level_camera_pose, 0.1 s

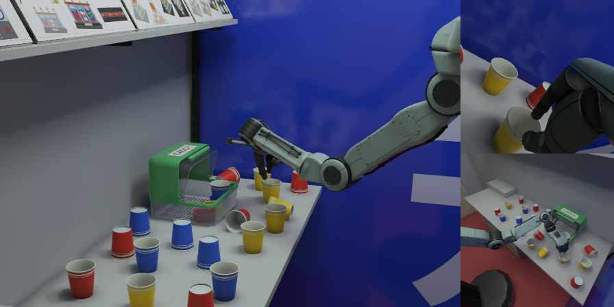R 137 615 2035, 10 96 25, 46 -26 85, 9, tips 19 36 148, 21 76 150, 8 53 89, -13 48 79. Base. Camera 742, 0 26 97, 100 -1 0
R534654759510596525546474585009t500500500i500500500m500500500r500500500 B500500500

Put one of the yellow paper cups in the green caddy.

R536656759511596524548474584009i499499500m500501500
